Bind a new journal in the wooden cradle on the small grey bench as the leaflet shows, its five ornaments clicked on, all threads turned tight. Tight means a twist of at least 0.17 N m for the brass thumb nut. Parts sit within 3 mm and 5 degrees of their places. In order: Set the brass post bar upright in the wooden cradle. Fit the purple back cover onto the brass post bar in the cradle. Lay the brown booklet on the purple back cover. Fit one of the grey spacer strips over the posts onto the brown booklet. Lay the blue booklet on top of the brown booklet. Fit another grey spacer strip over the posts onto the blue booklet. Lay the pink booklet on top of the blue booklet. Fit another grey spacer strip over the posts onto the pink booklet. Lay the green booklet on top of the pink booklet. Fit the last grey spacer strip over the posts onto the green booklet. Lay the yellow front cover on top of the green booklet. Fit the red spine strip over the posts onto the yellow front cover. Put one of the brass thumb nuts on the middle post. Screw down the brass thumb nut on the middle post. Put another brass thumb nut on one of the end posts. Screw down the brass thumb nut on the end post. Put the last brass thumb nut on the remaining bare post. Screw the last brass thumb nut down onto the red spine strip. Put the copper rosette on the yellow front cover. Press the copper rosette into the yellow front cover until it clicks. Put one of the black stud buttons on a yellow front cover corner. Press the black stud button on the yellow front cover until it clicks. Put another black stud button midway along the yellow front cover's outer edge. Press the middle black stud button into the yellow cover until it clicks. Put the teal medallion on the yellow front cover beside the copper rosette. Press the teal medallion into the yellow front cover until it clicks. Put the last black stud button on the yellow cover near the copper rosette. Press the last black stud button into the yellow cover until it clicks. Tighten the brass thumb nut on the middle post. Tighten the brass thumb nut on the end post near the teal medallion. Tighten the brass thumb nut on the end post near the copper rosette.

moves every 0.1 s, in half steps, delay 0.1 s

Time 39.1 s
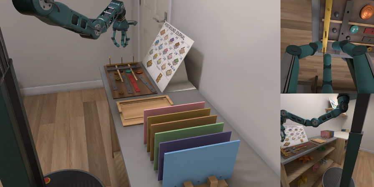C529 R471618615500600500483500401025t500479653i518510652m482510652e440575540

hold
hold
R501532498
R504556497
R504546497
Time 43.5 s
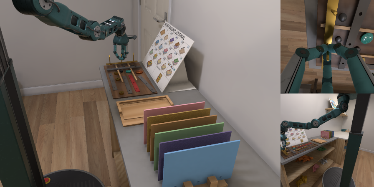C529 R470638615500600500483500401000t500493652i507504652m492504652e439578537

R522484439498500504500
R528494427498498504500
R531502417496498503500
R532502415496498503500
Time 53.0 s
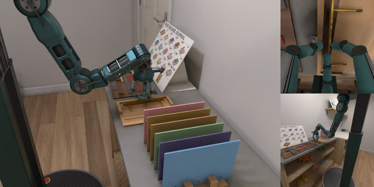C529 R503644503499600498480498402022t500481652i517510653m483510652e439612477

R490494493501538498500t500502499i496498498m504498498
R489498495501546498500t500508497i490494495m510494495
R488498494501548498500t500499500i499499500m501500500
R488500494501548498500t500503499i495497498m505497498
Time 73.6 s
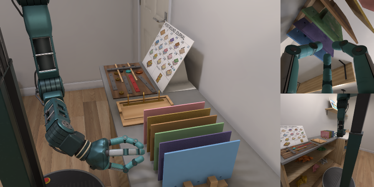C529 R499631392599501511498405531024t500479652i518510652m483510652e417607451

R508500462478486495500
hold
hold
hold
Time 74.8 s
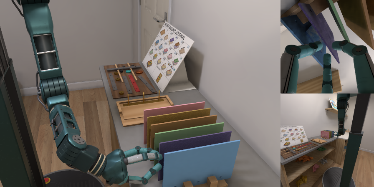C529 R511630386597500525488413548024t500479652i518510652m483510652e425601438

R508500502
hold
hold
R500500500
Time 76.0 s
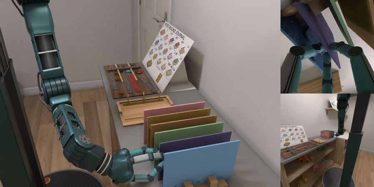C529 R515630386597499525487413548011t500486652i512507653m488507652e427601437

Rt500504500m504498500
Rt500499500i500500499m504497500
Rt500499500m505497500
Rm506497499
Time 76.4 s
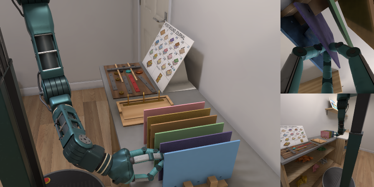C529 R515630386597499525487413548008t500488653i511506653m490506653e427601437

Rt500506497i491495495m508496495
Rt500517491i476486485m521488484
Rt500526483i465480471m531482470
Rt500526481i463479466m533481466
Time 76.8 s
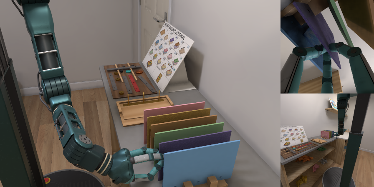C529 R515630386597499525487413548001t500492650i510506652m494503652e427601437

Rt500525482i464479467m533481467
Rt500524483
hold
hold
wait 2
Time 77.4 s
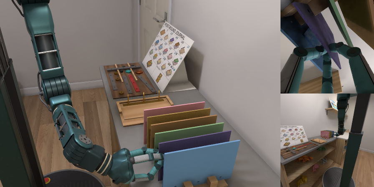C529 R515630386597499525487413548000t500494649i510506652m495503651e427601437

R498498499
R496498498
hold
hold
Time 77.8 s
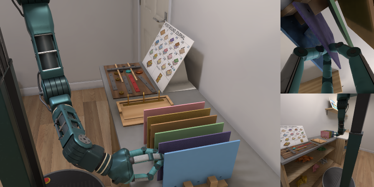C529 R514630386597499525487413548000t500494649i510506652m495503651e427601437

hold
hold
R502456501501500498500m532481468
R502412501502500496500
R500390500501500494500
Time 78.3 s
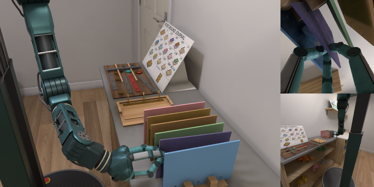C529 R514624386597499525487413547000t500494649i510506652m495503651e426601438

R500390500502500492500
R500392500503500490500
R501392503503500490500
R498400508506498492500
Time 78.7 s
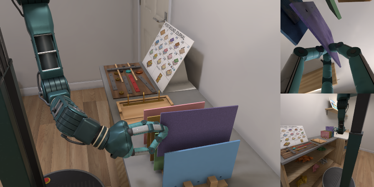C529 R514602386597494524483413546000t500494649i510506652m495503651e426601438

R492412520513498493500
R480444548529496497500
R469476578543496500500
R462504600555494501500
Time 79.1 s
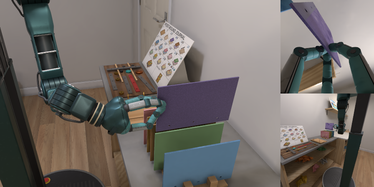C529 R512586393596488524480408533000t500494649i510506652m495503651e426601438

R459520611561494504500
R459534616560492506500
R461544615557494507500
R463552611555494510500
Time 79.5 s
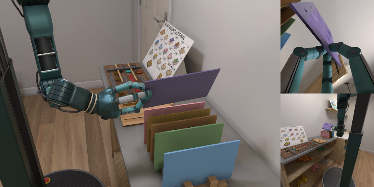C529 R503591415596482521484402493000t500494649i510506652m495503651e418608454

R464558610553496511500
R466562606550496512500
R469566605547498513500
R468568603546498515500
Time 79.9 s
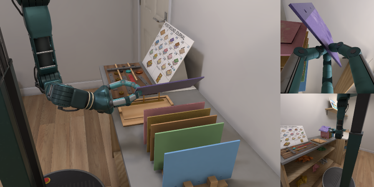C529 R496603438597484516492410456000t500494649i510506652m495503651e408610474

R469568601545496517500
R467568600545496517500
R467568600545496518500
R466564597543496517500
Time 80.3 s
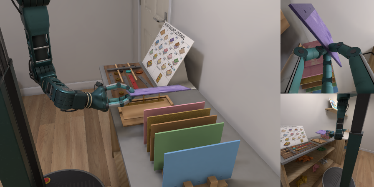C529 R489617459599491513503429429000t500494649i510506652m495503651e396607491

R465560590541496517500
R471552570534498513500
R481542546522498509500
R493524523
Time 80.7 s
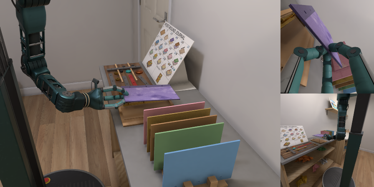C529 R483629475599498513511451413000t500494649i510506652m495503651e385602498

R499510506504500502500
hold
R500500500
R500500500500498500500
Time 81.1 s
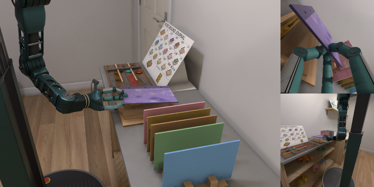C529 R482632477599500513511454412000t500494649i510506652m495503651e383602498

R499502497500494500500
R501506494502492501500
R500508496502492501500
R501508498502494501500
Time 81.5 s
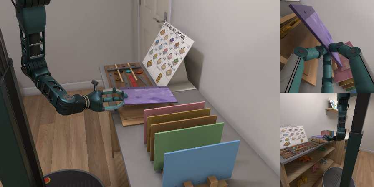C529 R482633477599500517515455412000t500494649i510506652m495503651e385603497

R500508500
R500508500
R501506498
R501508498
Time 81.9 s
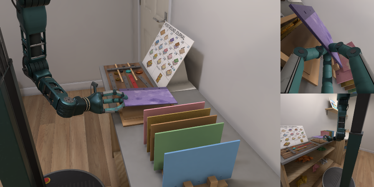C529 R482634477598500519517455412000t500494649i510506652m495503651e387604496

R501510498
R500512500
R500512500
R499514502
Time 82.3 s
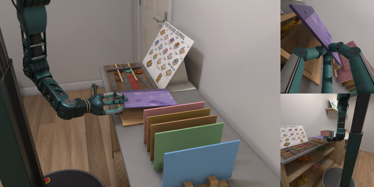C529 R482637476598500519517455412000t500494649i510506652m495503651e388604496

R500516500
R500516500
hold
hold
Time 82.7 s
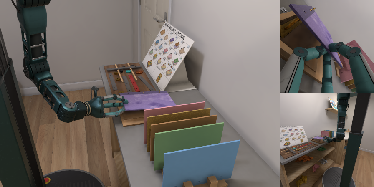C529 R482640477598500519517455412000t500494649i510506652m495503651e388604495

R500500500
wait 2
R500506500495498509500
R500510500490496520500
R498514499487494525500
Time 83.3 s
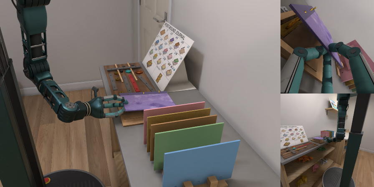C529 R482640476598503519519454413000t500494649i510506652m495503651e388604495

R498512499487494525500
R501508498492496516500
hold
R500502500
